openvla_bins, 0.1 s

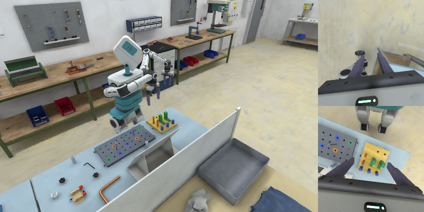R -49 -48 1656, 2 83 56, 61 -45 65, 128. L 96 -252 2097, 2 83 56, 89 24 -39, 50. Base. Camera 1147, -2 -83 -56

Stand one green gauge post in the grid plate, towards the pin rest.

134 140 135 128 133 132 175 128 128 128 128 128 128 100 128 128 128
